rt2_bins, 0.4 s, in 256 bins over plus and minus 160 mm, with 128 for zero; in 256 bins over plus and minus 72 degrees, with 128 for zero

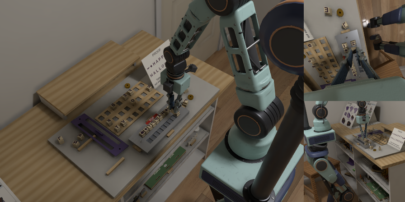R 364 -48 104, 0 -1 -100, -100 0 0, 15. Base. Camera -126 626 1095, 44 -49 -76, -76 -65 -2

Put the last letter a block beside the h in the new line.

0 127 129 123 128 128 128 240 128 128 128
